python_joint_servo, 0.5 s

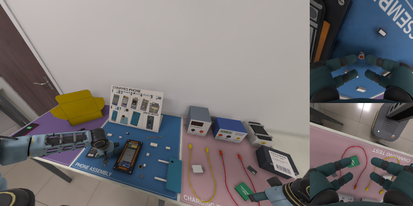R joints 70 99 -87 139 -101 76 112, 299 -338 131, 0 0 -100, -32 95 0, 35, tips 19 -26 110, 19 26 110, -19 26 111, -19 -26 110. L joints 59 80 -94 115 57 -58 -9, 381 373 4, 15 10 -98, -57 82 0, 14, tips 19 15 109, 19 -15 109, -19 -15 109, -19 15 109. Torso joints 781. Base. Camera 136 22 645, 77 20 -61, 25 -97 0
right.servo_j([1.219, 1.730, -1.513, 2.421, -1.755, 1.334, 1.960])
right.gripper.move(0.035)
right.move_thumb(0.019, -0.026, 0.110)
right.move_index(0.019, 0.026, 0.110)
right.move_middle(-0.019, 0.026, 0.111)
right.move_ring(-0.019, -0.026, 0.110)
left.servo_j([1.023, 1.401, -1.649, 2.005, 0.994, -1.020, -0.161])
left.gripper.move(0.014)
left.move_thumb(0.019, 0.015, 0.109)
left.move_index(0.019, -0.015, 0.109)
left.move_middle(-0.019, -0.015, 0.109)
left.move_ring(-0.019, 0.015, 0.109)
torso.move(0.781)
base.move(0.000, 0.000, 0.000)

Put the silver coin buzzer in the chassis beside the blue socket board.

right.move_index(0.019, 0.025, 0.111)
right.move_middle(-0.019, 0.026, 0.110)
right.move_ring(-0.019, -0.025, 0.111)
left.servo_j([1.023, 1.401, -1.649, 2.005, 0.993, -1.020, -0.160])
left.gripper.move(0.000)
left.move_thumb(0.019, 0.006, 0.109)
left.move_index(0.019, -0.007, 0.109)
left.move_middle(-0.019, -0.007, 0.109)
left.move_ring(-0.019, 0.007, 0.109)
